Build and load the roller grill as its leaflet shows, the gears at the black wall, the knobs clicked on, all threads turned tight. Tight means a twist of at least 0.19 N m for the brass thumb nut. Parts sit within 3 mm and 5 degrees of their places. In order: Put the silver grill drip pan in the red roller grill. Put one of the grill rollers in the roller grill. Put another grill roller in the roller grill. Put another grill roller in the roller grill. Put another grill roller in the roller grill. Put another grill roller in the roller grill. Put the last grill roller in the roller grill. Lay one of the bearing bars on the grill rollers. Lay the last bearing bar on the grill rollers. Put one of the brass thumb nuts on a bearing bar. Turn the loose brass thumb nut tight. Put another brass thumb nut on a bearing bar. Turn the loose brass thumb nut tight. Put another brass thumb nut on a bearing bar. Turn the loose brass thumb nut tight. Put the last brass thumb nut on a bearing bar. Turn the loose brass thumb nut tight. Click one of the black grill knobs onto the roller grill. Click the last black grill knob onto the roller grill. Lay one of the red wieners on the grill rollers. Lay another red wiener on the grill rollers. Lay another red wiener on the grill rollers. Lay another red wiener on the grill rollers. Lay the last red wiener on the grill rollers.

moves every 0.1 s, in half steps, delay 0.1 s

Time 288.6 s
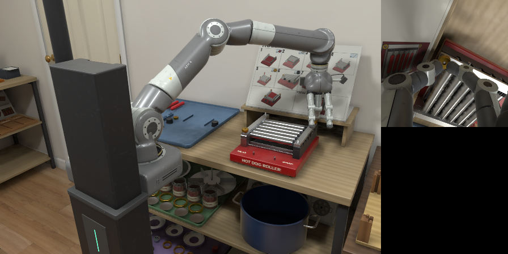C523 R617624553503600505492505400005t500485676i530625657m500513678r470625657e517543539

R500500500497396495500
R500500500497398495500
R500506500499428496500
R500512500500472500500
R500512500500526502500
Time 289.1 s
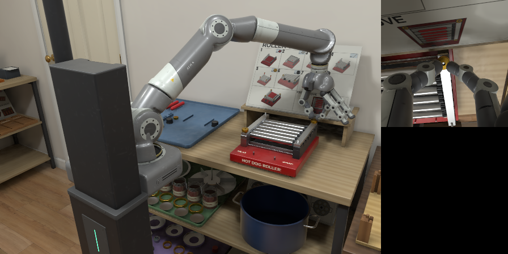C523 R617625553504600505576501435005t500485676i530625657m500513678r470625657e519540532

R498508500503576503500
R498508500503604505500
R498508500504612507500
R498508500504614507500e493524536
R497508503504614507500t500500501
